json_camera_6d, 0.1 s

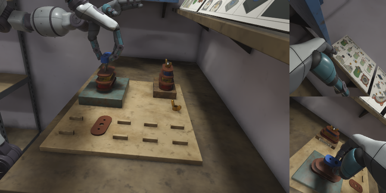R -138 -147 693, -5 89 45, 100 5 2, 21, tips 22 38 153, 29 80 154, 6 80 154. L -76 -379 839, 70 28 -66, -67 56 -48, 119, tips 21 13 152, 30 -130 154, 6 -130 154. Camera 350, 7 -90 -43
{"right": {"position": [-0.138, -0.147, 0.693], "rotation": [0.001, -0.454, 0.891, 0.999, 0.046, 0.022], "gripper": 0.021, "thumb": [0.022, 0.038, 0.153], "index": [0.029, 0.080, 0.154], "middle": [0.006, 0.080, 0.154]}, "left": {"position": [-0.076, -0.379, 0.839], "rotation": [-0.232, -0.779, -0.583, -0.674, 0.560, -0.481], "gripper": 0.119, "thumb": [0.021, 0.013, 0.152], "index": [0.030, -0.130, 0.154], "middle": [0.006, -0.130, 0.154]}}

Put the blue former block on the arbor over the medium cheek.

{"right": {"position": [-0.138, -0.147, 0.692], "rotation": [0.001, -0.456, 0.890, 0.999, 0.046, 0.022], "gripper": 0.007, "thumb": [0.026, 0.073, 0.139], "index": [0.029, 0.057, 0.146], "middle": [0.007, 0.067, 0.150]}, "left": {"position": [-0.076, -0.379, 0.839], "rotation": [-0.232, -0.779, -0.583, -0.674, 0.561, -0.480], "gripper": 0.119, "thumb": [0.021, 0.013, 0.152], "index": [0.030, -0.130, 0.154], "middle": [0.006, -0.130, 0.154]}}
